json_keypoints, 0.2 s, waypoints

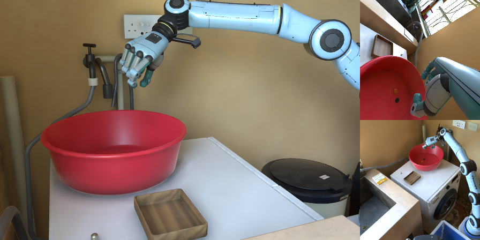R 504 779 244, 13 39 -91, -80 59 14, 28, tips 19 23 128, 19 88 129, 8 52 88, -11 48 78, -26 47 71. Camera -375 979 422, 90 -33 -29, -35 -94 1
{"arm": {"points": [489.2, 732.9, 353.9, 523.6, 765.0, 240.9, 485.1, 793.6, 247.6], "thumb": [19.3, 23.5, 128.4], "index": [19.4, 87.6, 129.4], "middle": [7.6, 51.8, 87.8], "ring": [-11.4, 47.8, 78.2], "little": [-25.6, 46.8, 71.2]}}

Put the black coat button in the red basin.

{"done": true}
